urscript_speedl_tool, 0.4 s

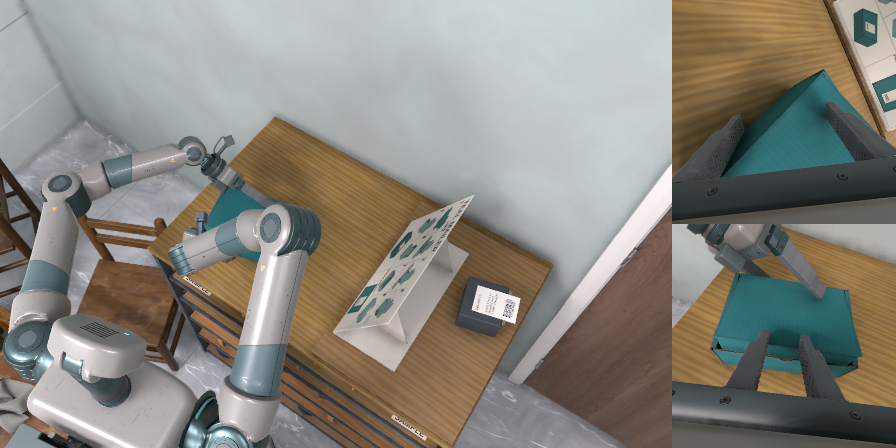R -276 1403 853, 25 68 69, 94 0 -34, 40. L -207 1471 997, 71 68 -19, 43 -63 -65, 111. Base. Camera 1544, 0 85 53, 100 0 0

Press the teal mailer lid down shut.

speedl(in_tool([-0.047, 0.007, 0.093, -0.02, -0.36, -0.01]), a=5) # right
rq_move(175) # right
speedl(in_tool([0.017, 0.019, -0.028, 0.00, 0.00, 0.00]), a=5) # left
rq_move(35) # left
set_base([0.000, 0.000, 0.000])
